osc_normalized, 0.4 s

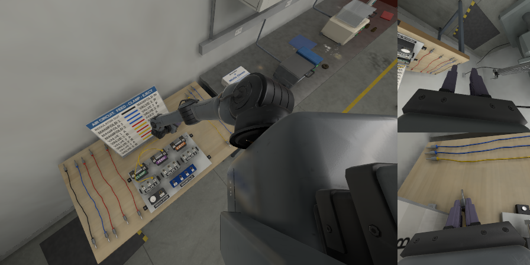R 335 -519 33, -42 -65 -63, -84 55 0, 13. L 301 277 216, 68 -1 -73, 18 97 16, 31. Base. Head -87 67. Camera 163 -58 965, 2 -39 -92, -100 -5 0

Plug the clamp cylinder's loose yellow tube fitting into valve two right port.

[0.135, 0.149, 0.304, 0.078, -0.474, 0.068, 1.00, 0.000, 0.000, 0.000, 0.000, 0.000, 0.000, 0.34, 0.000, 0.000, 0.000, 0.000, 0.000]
